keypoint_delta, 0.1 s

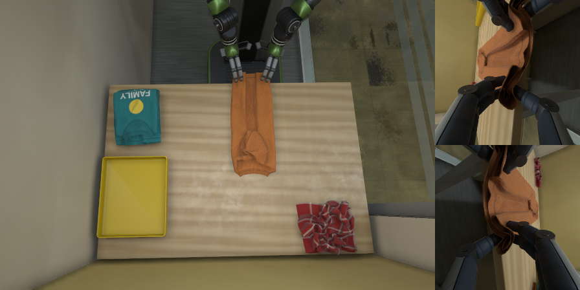R 99 1070 533, 26 45 -85, 0 -88 -47, 0, tips 0 -7 142, 12 6 145, -12 7 144. L 213 1069 535, -30 44 -85, -1 88 47, 0, tips 0 8 143, 12 -8 145, -12 -9 145. Base. Camera 1093, 1 97 22, 100 -1 0

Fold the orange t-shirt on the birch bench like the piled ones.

R500491500500503502500503502t500514493i500487494m500488495 L501492500498502502498502502t500483491i500513494m500514494 B500500500
